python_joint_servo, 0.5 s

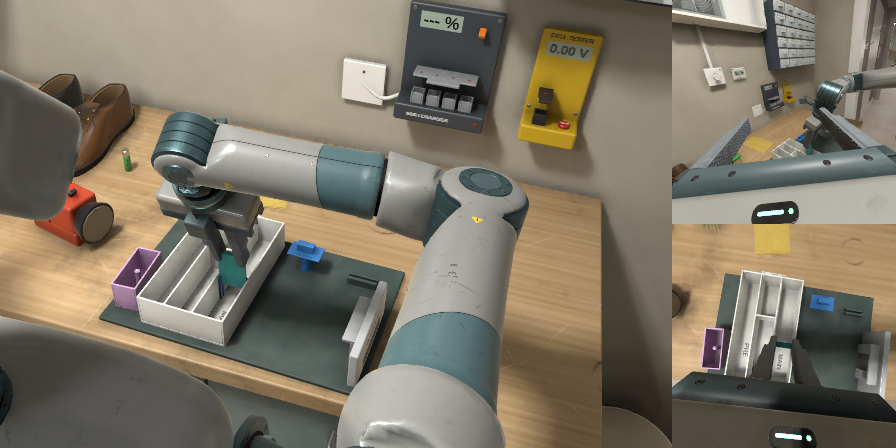R joints 82 10 -86 105 -118 98 97, 593 55 111, 35 -2 -94, -8 -100 -1, 27. L joints 13 40 32 135 -82 71 -11, 498 302 363, 64 -76 -7, -76 -64 3, 128. Torso joints 773. Base. Camera -114 -241 806, 75 15 -64, 23 -97 5
right.servo_j([1.430, 0.166, -1.495, 1.832, -2.053, 1.703, 1.700])
right.gripper.move(0.027)
left.servo_j([0.234, 0.700, 0.558, 2.353, -1.424, 1.240, -0.192])
left.gripper.move(0.128)
torso.move(0.773)
base.move(0.000, 0.000, 0.000)

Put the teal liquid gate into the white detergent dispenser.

right.servo_j([1.411, 0.166, -1.512, 1.828, -2.077, 1.690, 1.700])
right.gripper.move(0.000)
